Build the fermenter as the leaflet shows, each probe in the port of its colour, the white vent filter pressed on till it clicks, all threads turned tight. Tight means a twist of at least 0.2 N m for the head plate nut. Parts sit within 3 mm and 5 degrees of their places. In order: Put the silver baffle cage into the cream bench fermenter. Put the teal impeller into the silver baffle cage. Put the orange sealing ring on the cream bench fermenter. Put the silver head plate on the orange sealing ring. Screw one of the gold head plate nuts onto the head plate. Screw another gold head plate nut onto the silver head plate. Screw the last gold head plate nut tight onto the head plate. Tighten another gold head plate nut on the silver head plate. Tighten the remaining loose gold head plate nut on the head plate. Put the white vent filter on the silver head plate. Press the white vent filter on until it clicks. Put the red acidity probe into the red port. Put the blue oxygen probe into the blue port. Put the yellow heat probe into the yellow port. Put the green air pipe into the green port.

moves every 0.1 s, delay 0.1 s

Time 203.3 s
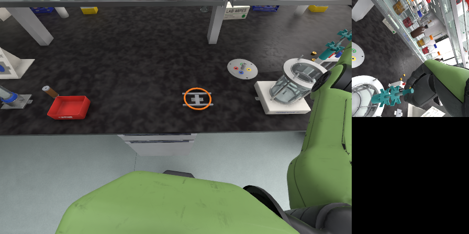C561 R649554368542590494528493596005t515534624i524556625m506554625r490543556e596558300

R500509499
hold
hold
R500510500500501500500
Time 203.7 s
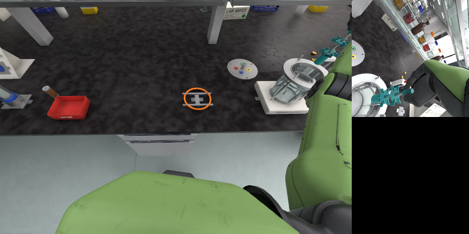C561 R649558368542590493531493595005t515534624i524556625m506554625r490543556e597562299

R500521500500503500500
R500533500500504500500
R500538500500504499500
R500544500500503499500
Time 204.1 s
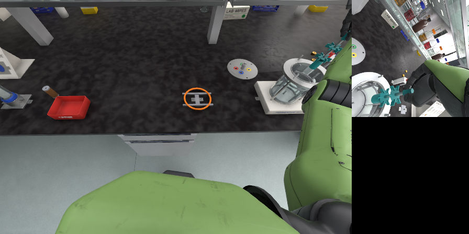C561 R649566368542590492534493594005t515534624i524556625m506554625r490543556e597568298

R500547500500503500500
R500549500500503500500
R500547500500503500500
R499540500
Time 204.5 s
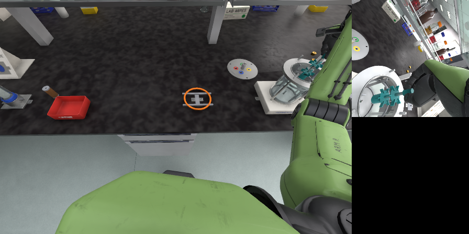C561 R650585368542590490538493592005t515534624i524556625m506554625r490543556e596580293

R499532501
R499523501
R499517500
R499514500
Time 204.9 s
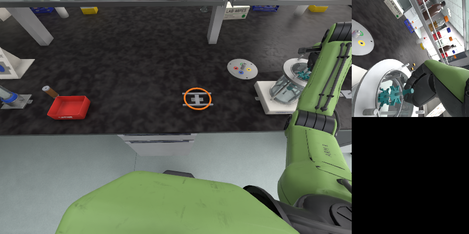C561 R649599368542590489540493591005t515534624i524556625m506554625r490543556e596587289

R499515500
R500517500
R500518500
R500512500
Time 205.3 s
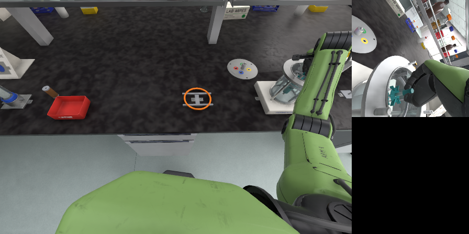C561 R649605368542590489540493591005t515535624i524556625m506554625r490543556e595590288

hold
R499500500t505516495
hold
Rt504512496i497489496m500498499
Rt501504499i499496499m500499500
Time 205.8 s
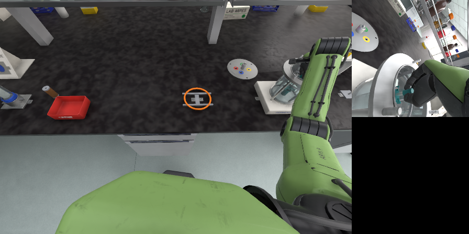C561 R649609368542590489540493591005t515535624i524556625m506554625r490543556e595591287

Rt500499500i500501500m500501500
Rt500498500i500502500m500502500
Rt500497500i500503500m500504500
Rt500496500i500504500m500505500
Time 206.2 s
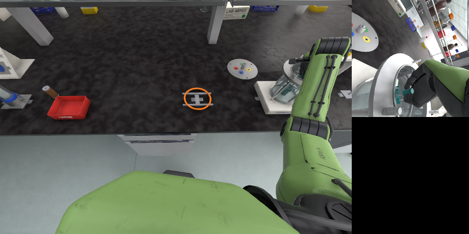C561 R649609368542590489540493591009t515533624i524558626m506555625r490543556e595591287

Rt500491500i500510500m500513500r500498504
Rm500511500r500499505
Rt500495500r500499505
Rt500500499r500499506
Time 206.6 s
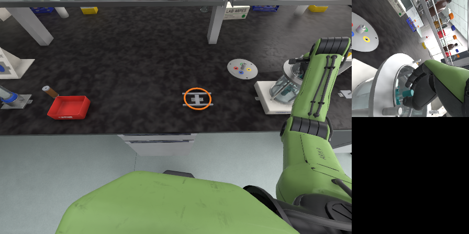C561 R649609368542590489540493592026t515525624i524566626m506566625r490541559e595591287

Rt500501500
Rt500501500r500499504
R500498500
R500492500
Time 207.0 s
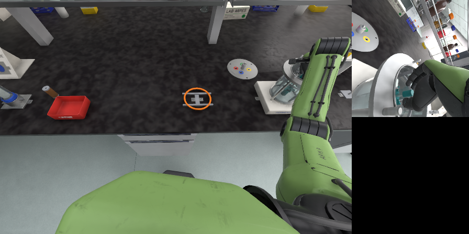C561 R649609368542590489540493592029t515525624i524569626m506568625r490540565e595591287

R500483500
R500476500
R499472500r500500501
R499467500
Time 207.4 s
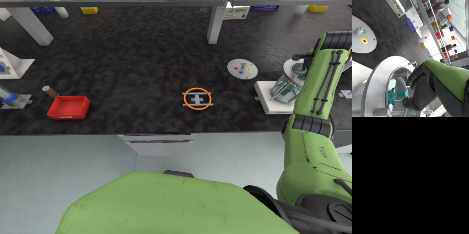C561 R649603368542590489540493591028t515525624i524569626m506568625r490540565e595589289

R500464500
R500467499500499500500
R500475499
R500486500
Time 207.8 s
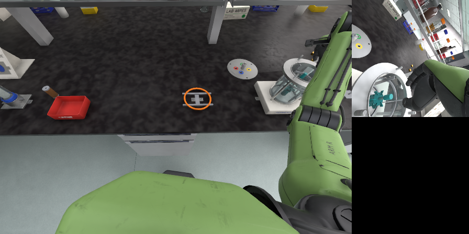C561 R649590368542590489539493592028t515525624i524569626m506568625r490540566e596583292

hold
hold
B500500501
B500500509
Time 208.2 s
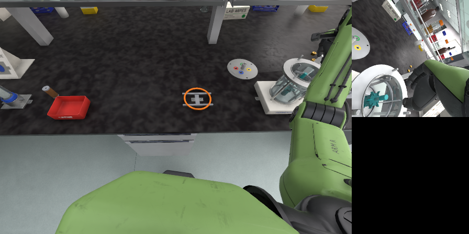C561 R649586368542590489539493592028t515525624i524569626m506568625r490540566e596581293

B500500523
R499500501 B500500541
R498500502 B500500556
R497500502 B500500567
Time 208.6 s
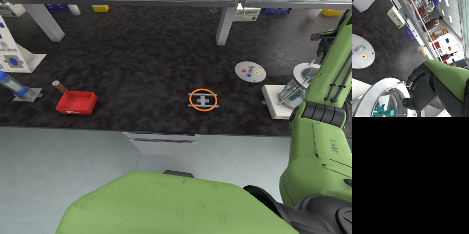C561 R649586368542590490539492592028t515525624i524569626m506568625r490540566e597581291

B500500573
R499499500500500500500 B500500573
B500500570
B500500562
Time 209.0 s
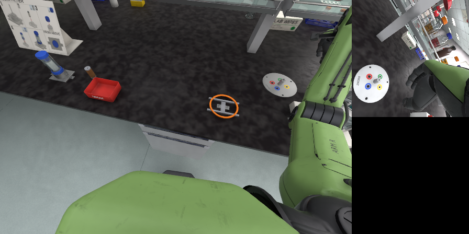C561 R649586368542590490538493592028t515525624i524569626m506568625r490540566e598581291

R500500499 B500500550
B501500534
R501500499 B501500517
R502500499500500500500
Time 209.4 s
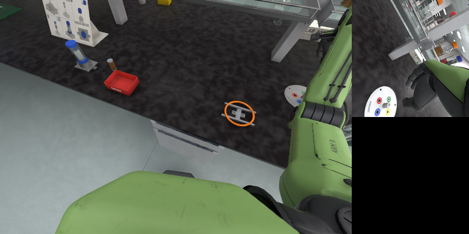C561 R649586368542590490539493592028t515525624i524569626m506568625r490540566e597581292

R502500499
hold
hold
hold
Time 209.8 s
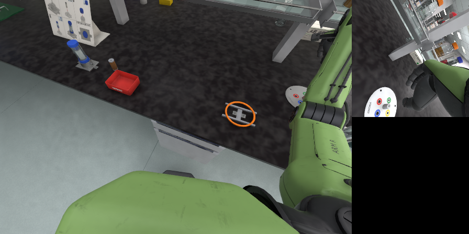C561 R649586368542590489539493592028t515525624i524569626m506568625r490540566e596581293

R493506500500501501500t500502500i500497500m500497500
R486513498501502503500t500503499i499496499m500498499r500500499
R478522497501504504500t501509498i499494498m500495498r500500498
R472527496502505506500t500502500i500498500m500499500r501500500
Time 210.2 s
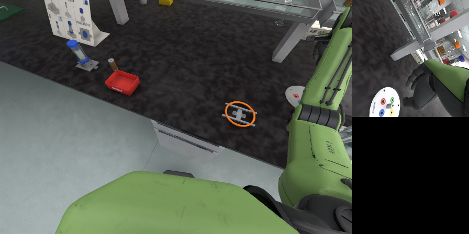C561 R646590367540591489541493591024t515527624i524566625m506566625r490540566e595583292

R466533495502505507500t500507499i500496499m500497499r500500499
R464535494502505507500t501511497i499494499m500495499r500500497
R463535493503505508500t500498501i500502500m500501501r500500501
R462535492503506508500
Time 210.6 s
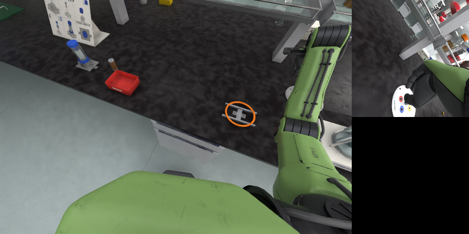C561 R632603365530595490547494588009t516537622i523560624m506562624r490540564e592594288

R462534490503506509500
R462534489503505509500
R462533489503505509500
R462533488503505509500
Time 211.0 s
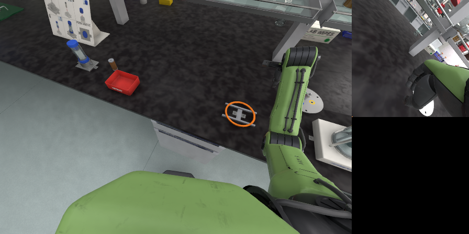C561 R616617361518598493555496584021t515529624i523565625m506566625r490540566e586606282

R464531488503505509500
R468528488503504508500
R475521491503503507500
R481515493502503505500
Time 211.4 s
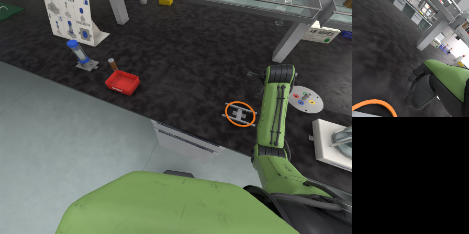C561 R602629356506600497560499580021t515529624i523565625m506566625r490540566e579615274

R490508497
hold
R499501500
R499500500
R499501500
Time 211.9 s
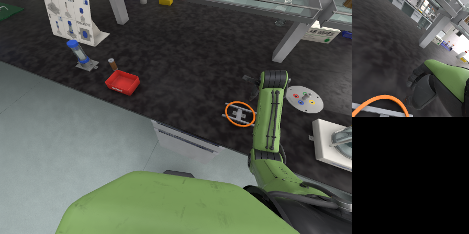C561 R598632355503600498562500579021t515529624i523565625m506566625r490540566e577618271

R499508501500499500500
R498517501500498500500
R498524500500498500500
R498525500500497500500
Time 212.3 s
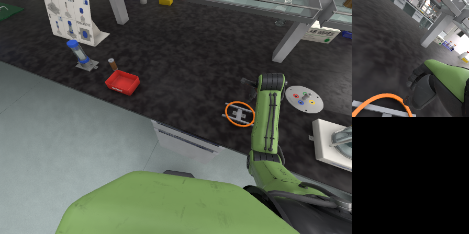C561 R598637355503600498560500580022t515529624i523565625m506566625r490540566e576619270

R498524501
R498522501500498500500
R498518501500498500500
R499515500500498500500
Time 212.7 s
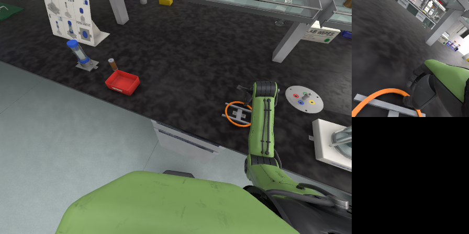C561 R597646355503600498558500582022t515529624i523565625m506566625r490540566e574622267

R499513501500498500500
R499512501
R499508501
hold
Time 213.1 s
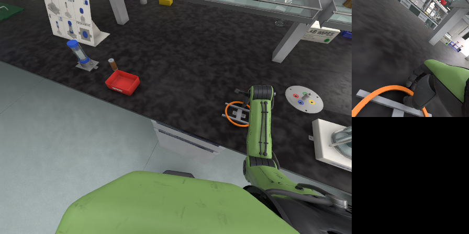C561 R597651356503600498556500583022t514529624i523565625m506566625r490540566e573623266

Rt501499500
hold
R501505499t502499500
R502501498500501500500i501500501
R504497498500502500500
R503496498
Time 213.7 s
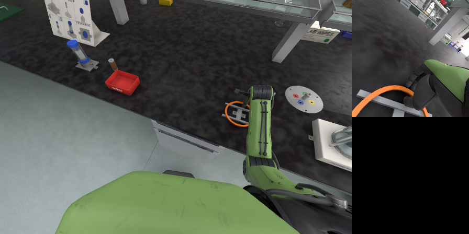C561 R597651356503600498556500583022t514528624i524565625m506566625r490540566e573623266

hold
Rt499500500
hold
Rt499503501i499494500m500495500
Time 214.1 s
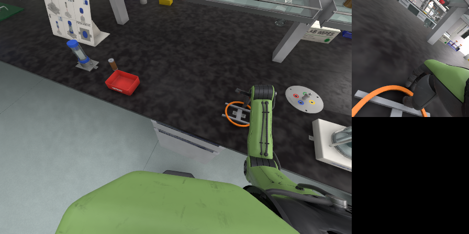C561 R597650355503600498557500582022t515528624i524565626m506566625r490540566e574622265

Rt500504501i499493500
Rt500505500i500493499m500494500
Rt500507499i500493499m500494499
Rt500506500i500494500m500494500
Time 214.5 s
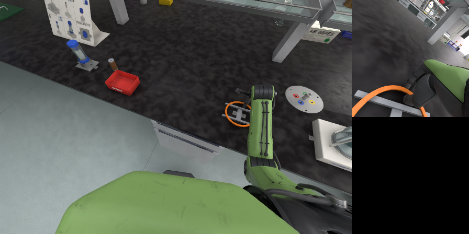C561 R597650355503600498557500582012t515532625i524558625m506560626r490540566e574622265

Rt500505500i500495500m500495500
Rt500499500i500500499m500495500
Rt500502499i500499499
Rt501510497i499495498m500497498r500500499
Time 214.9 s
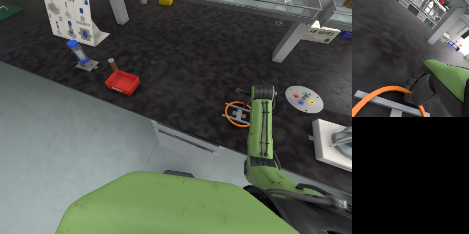C561 R597650355503600498557500582005t515534625i524555625m507555626r490540566e574622265

Rt502518494i498491498m499495497r500500497
R500500500t502519493i498491497m499494496
Rt502518494i498491497r500500497
R500499500t502517494r500500497
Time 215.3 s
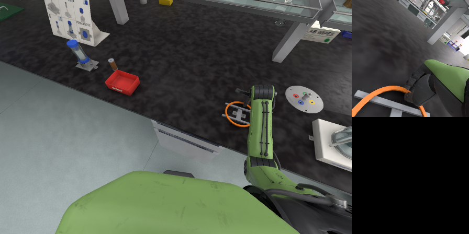C561 R597650355503600498557500582002t515537624i524554626m506554625r490540564e574622265

R501494500i497490496r500500497
R501488500500501500500m500493496r500500497
R501481499500502500500
R501476499500503500500t502518493r500501497
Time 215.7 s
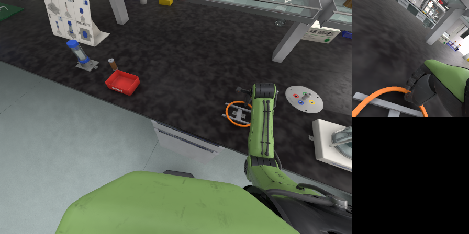C561 R598647355503600498558500581002t515536624i524554626m506554625r490540560e574622266

R501476499t502519493m499493497
R501479499499502500500i498490496r500501498
R501487499r500501498
hold
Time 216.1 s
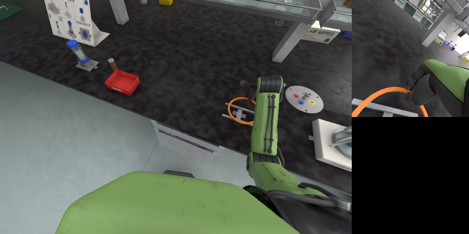C561 R598637355503600498561500579002t514537624i524553626m506554625r490541557e576620269

hold
Ri497489496r500501499
R498499500
R492499495499498500500
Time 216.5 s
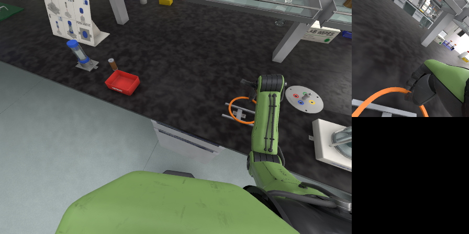C561 R598637354503600497561500579002t514537624i524553626m506555625r490543556e576620269

R483498490499495500500
R473497482498492500500
R465495476497489500500
R458494470497487500500
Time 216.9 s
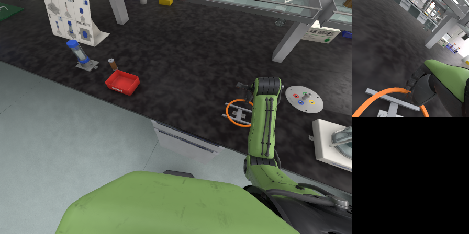C561 R590636349503600496554502584002t514536624i524553626m506555625r490543555e574622267

R455494467497486500500t504520493
R454495465497485501500
R454495464497484501500
R454496463497483502500
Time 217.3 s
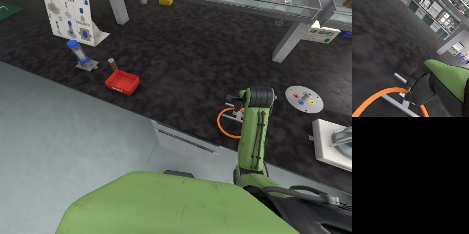C561 R573634335504600493536505593002t514536625i524553626m506554625r490543555e565628259

R454498463497482502500
R455500464498482502500
R458501466498482502500
R463500473499483502500
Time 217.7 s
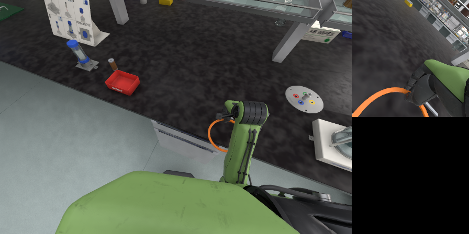C561 R555633320504600492512507599002t515536625i524553626m506554625r490543555e551633250

R470498482500486502500
R479494494501490501500
R487490503502493501500
R494492506
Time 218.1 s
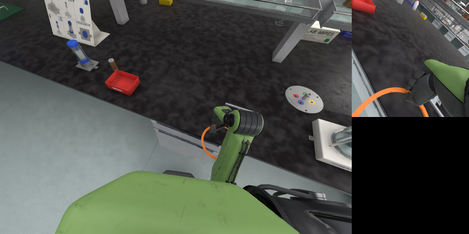C561 R545631315504600494494506600002t515536625i524553626m506554625r490543555e538634244

hold
R500499500500500500500
hold
B500500501
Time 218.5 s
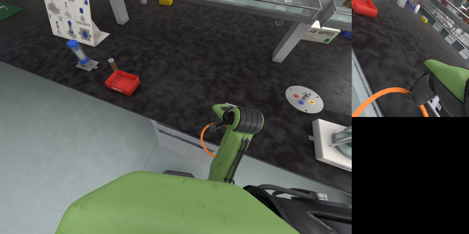C561 R544630316504600495492505600002t515536625i524553626m506554625r490543555e536633247

B500500504
B500500511
Ri497488495m499494498 B500500520
R499500500 B500500529
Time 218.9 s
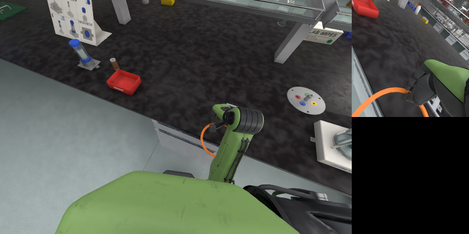C561 R544630316504600495492505600002t515536625i524553626m506554625r490543555e536633246

B500500537
B500500544
B500500551
B500500558
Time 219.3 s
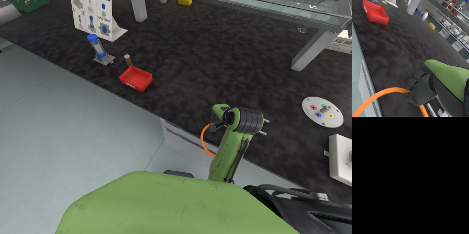C561 R544630316504600495492505600002t514536625i524553626m505555626r490543555e536633246

R499500501 B500500564
B500500570
B500500574
B500500579
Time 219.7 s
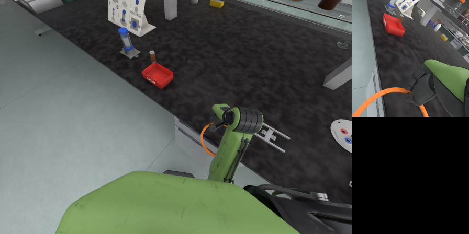C561 R544630316503600495492505600002t514536625i524553626m505555626r490543555e536633246

B500500583
R500500500500499500500 B500500586
B500500587
R499500500500500500500 B500500588
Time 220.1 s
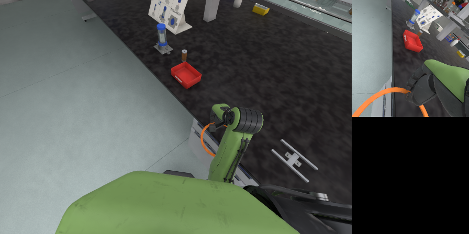C561 R544630316504600495491505600002t514536625i524553626m505555626r490543555e537633246

B500500589
B500500589
B500500588
B500500586
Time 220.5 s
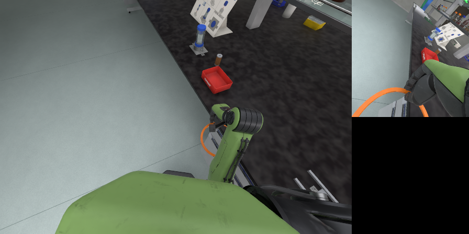C561 R543630316504600495492505600002t514536625i524553626m505555626r490543555e536633245

B500500582
B500500578
B500500574
B500500569
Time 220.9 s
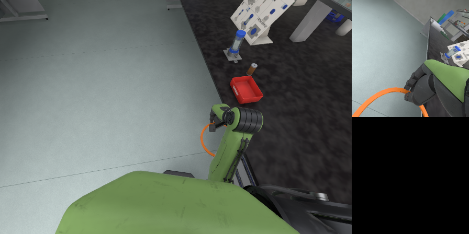C561 R543630316504600495492505600002t514536625i524553626m505555626r490543555e536633246

B500500563
R500499499 B500500557
B500500550
Rt504519493i497487494 B500500543
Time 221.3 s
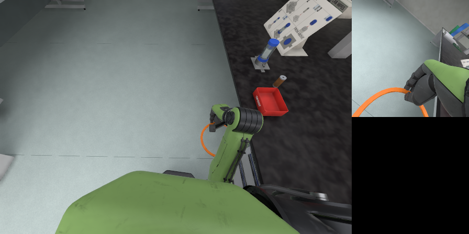C561 R544630316504600495492505600002t514536625i524553626m505555626r490543555e536633246

R501500500 B500500535
B500500527
B500500518
B501500510
